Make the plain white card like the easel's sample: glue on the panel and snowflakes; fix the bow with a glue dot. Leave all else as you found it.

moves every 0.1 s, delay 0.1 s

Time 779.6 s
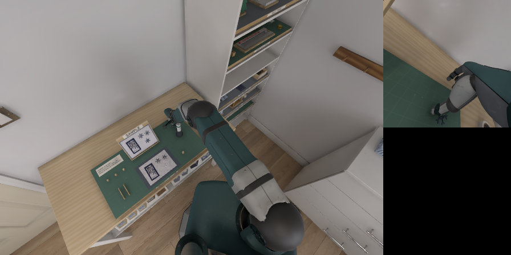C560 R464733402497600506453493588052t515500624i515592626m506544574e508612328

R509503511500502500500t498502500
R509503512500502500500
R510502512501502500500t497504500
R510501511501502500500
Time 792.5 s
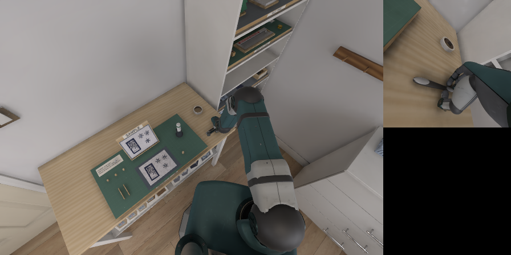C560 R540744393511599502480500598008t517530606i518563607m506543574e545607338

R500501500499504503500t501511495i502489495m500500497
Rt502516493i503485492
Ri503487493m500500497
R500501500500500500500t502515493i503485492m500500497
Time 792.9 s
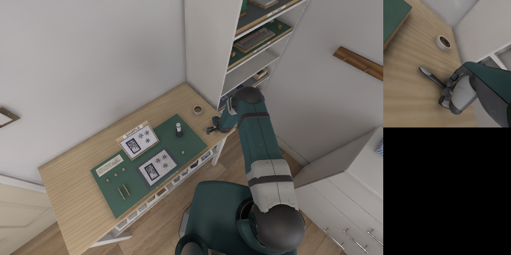C560 R539744393505600500489500599001t518535604i519558606m506543570e545607338

Rm500500497
Rm500500497
Rm500500497
R501498500t501513492i503486491m500500497
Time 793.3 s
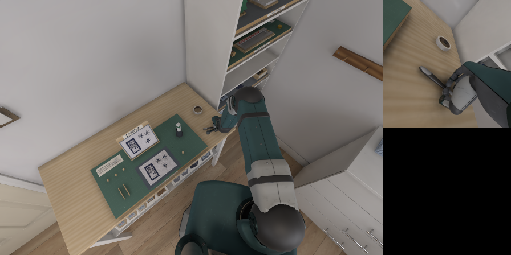C560 R539743393505600501489500599000t518536605i519558607m506543567e545607338

R501492500t501512493i503486492
R500484500i503487492m500501498
R500481499
R500486500i503488492m500501499
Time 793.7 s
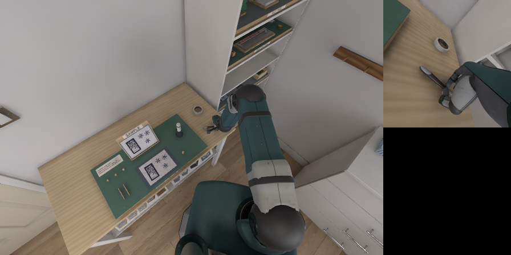C560 R540741393505600500489500599000t518536606i518558607m506544564e545603337

R500494500
Rt501511493
hold
Rt500511493
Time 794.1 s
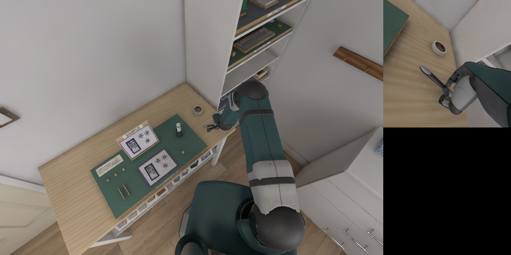C560 R540736393505600500489500599001t519536606i518558607m506545563e545600337

hold
R499500501
R490499505500500502500
R479498511500501503500
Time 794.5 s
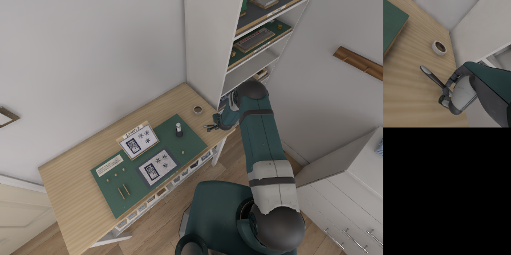C560 R539736393505600500489500599001t519535606i519557607m506545563e545600337

R469497517501501505500
R461497521501502506500
R457497523500502507500
R456497524500502507500
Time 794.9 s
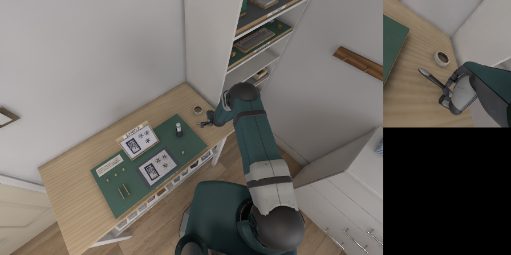C560 R529735399499600501490499599001t518535606i519557607m506545563e539602337

R456497523500502507500
R456497523500503508500
R456497523499503508500i502490494
R457497523499503507500
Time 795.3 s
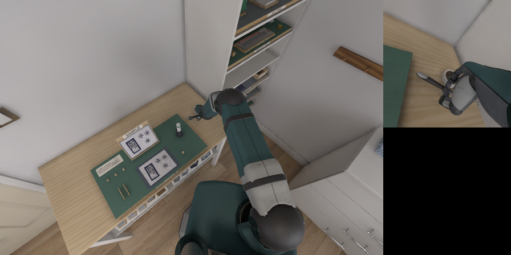C560 R507734410487599500494499600001t518535606i519557606m506545563e530608336

R460498522500503507500
R465500519500503506500t501514492i502488494
R479507513500502504500
R493513508500502502500
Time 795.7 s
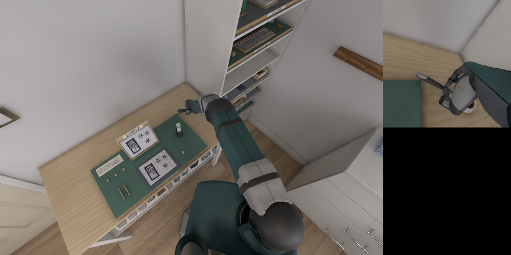C560 R492733419479598500498500600001t518535606i519557606m506545563e524618334

R500510503
hold
R500500500
R500500500501500500500
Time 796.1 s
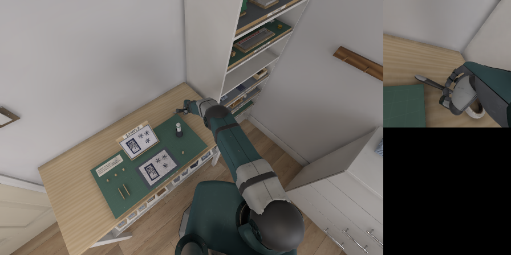C560 R488737422476597499500501600000t517535606i520556607m506545563e523625333

R500500500
hold
hold
R500500501500503503500
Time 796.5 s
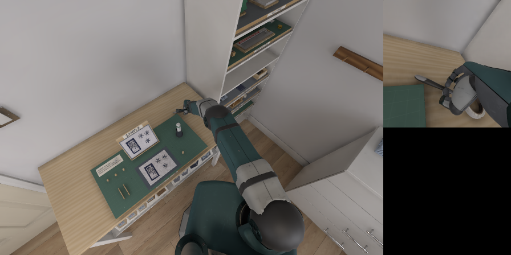C560 R488737422476597500500500600000t517535606i520556607m506545563e523625334

R500501501500506505500
R501502501501507507500
R500502502501508507500
R500503502501508508500
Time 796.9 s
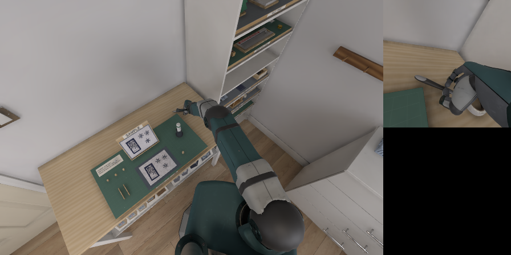C560 R488738423470595503508499600000t517535606i520557607m506545563e523626334

R500503501501508508500
R500502501501507506500
R500501501501505505500t503514492
R500501501501503503500
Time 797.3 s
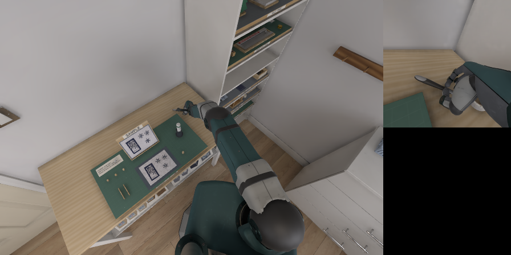C560 R487739424459591508520500598000t517535606i520557607m506545563e524627333

R501501500500502502500
hold
hold
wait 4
R502502502
